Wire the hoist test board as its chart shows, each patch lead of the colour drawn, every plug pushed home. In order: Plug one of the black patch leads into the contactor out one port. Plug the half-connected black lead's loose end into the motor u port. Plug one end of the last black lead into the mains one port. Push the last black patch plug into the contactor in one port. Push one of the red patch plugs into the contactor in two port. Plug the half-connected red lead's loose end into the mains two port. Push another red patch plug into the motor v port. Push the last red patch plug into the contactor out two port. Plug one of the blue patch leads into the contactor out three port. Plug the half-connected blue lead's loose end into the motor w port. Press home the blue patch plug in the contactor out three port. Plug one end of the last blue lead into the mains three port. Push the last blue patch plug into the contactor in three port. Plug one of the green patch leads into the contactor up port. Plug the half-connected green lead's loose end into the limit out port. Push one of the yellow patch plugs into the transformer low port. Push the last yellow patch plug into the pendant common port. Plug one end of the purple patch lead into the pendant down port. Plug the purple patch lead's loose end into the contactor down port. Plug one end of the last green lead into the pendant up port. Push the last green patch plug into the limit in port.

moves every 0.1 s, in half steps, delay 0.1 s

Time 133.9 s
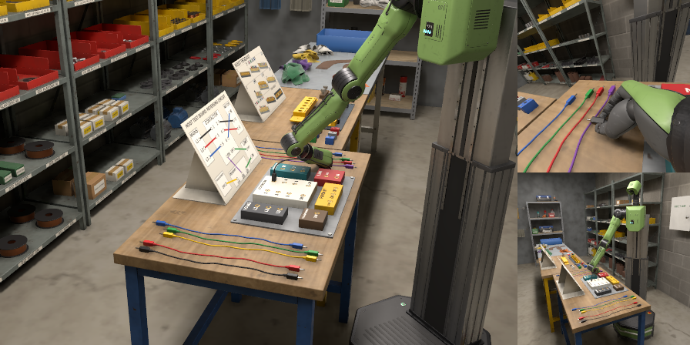C524 R563720776510569572599501486001t516534624i517558626m506543572r490540564e577634740

R502498500t501523491i503477490m500500497r500500497
R500496500t501520493i503481492m500500497r500500497
R498494500500498500500t500513496i502487495m500500497
R498492500502498500500t500511497i500489496m500500497r500500497
R498490498m500500497
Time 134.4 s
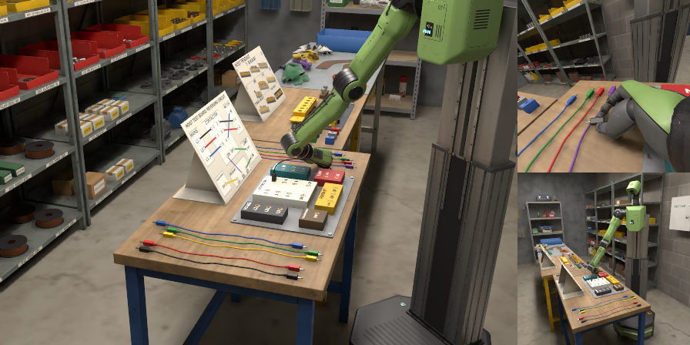C524 R563719776509569572599501487001t515535624i518558626m507544568r490540560e579635741

R498488498504500500500m500500497r500501497
R500486498m500500497
R500486498504502498500
R504486498504502496500m500501498r500501499
R506488498504504496500
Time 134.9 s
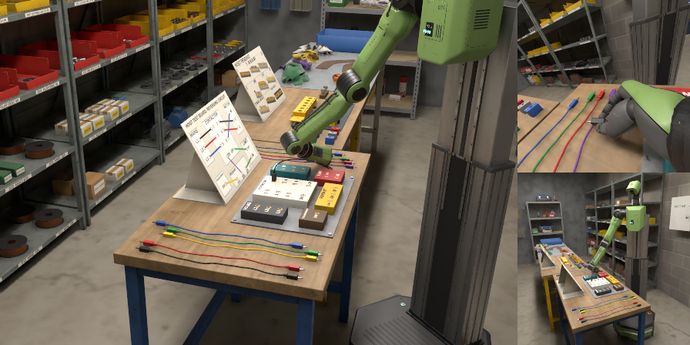C524 R562716775511566574599500486001t515534625i517558626m507544564r490541557e581636742

R508488498506504496500
R504486496506504496500m500501499r500501499
R504486494504504494500
R500484492504506494500
R496484492504506496500
